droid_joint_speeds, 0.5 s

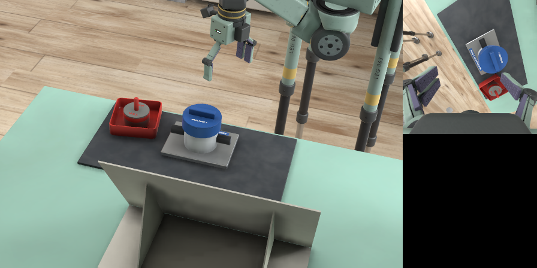R joints 72 119 -66 92 -59 110 137, 652 -134 207, 2 0 -100, 96 -27 2, 120. Torso joints 553. Camera 1892 396 1114, -70 -33 -64, -46 89 4

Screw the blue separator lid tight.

[0.03, -0.06, 0.12, 0.09, 0.00, 0.07, 0.09, 0.00, 0.000]
